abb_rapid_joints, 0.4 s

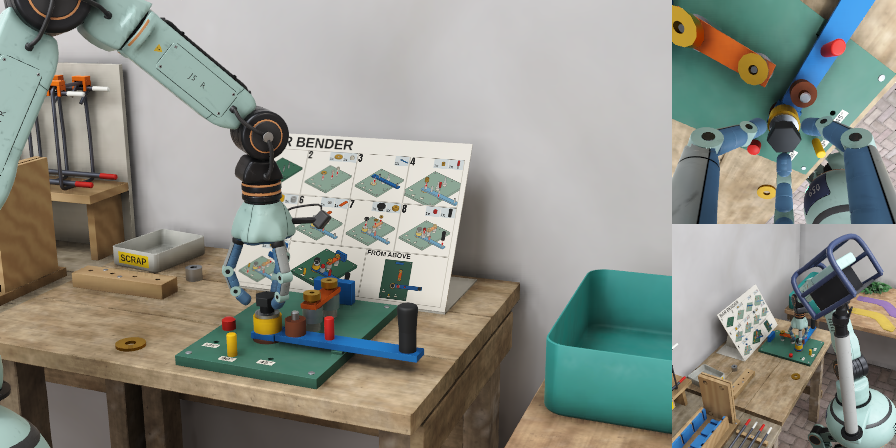R joints 40 12 112 9 48 135, 319 -271 72, 0 0 -100, -100 0 0, 45, tips 0 -30 146, 26 15 147, -27 15 146. Torso joints 164. Base. Camera -929 -970 570, 88 41 -26, 42 -91 -2
MoveAbsJ [39.5,12.2,111.9,9.2,47.8,134.8], vmax, fine, tool0;
g_MoveTo 44.6;
Set_thumb [0.0,-30.1,146.2];
Set_index [25.9,15.1,146.5];
Set_middle [-26.7,15.4,146.4];
Set_torso [164.4];
Set_base [0.0,0.0,0.0];

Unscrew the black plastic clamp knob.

MoveAbsJ [39.5,12.2,111.9,9.2,47.8,134.6], vmax, fine, tool0;
g_MoveTo 32.5;
Set_thumb [0.0,-23.4,146.2];
Set_index [19.7,11.4,146.6];
Set_middle [-20.4,12.2,146.4];
Set_base [-0.2,-0.2,0.0];
